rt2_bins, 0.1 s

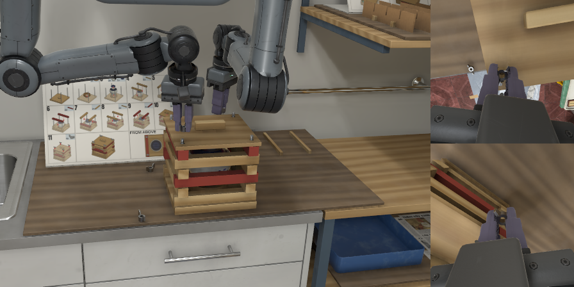R 339 -181 204, 5 7 -100, 81 -59 0, 15. L 123 -61 236, 18 -4 -98, -25 -97 0, 15. Base. Camera -1067 40 680, 91 -14 -38, -14 -99 4

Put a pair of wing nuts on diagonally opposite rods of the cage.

0 122 123 135 128 129 108 255 128 128 128 128 128 128 255 128 128 128
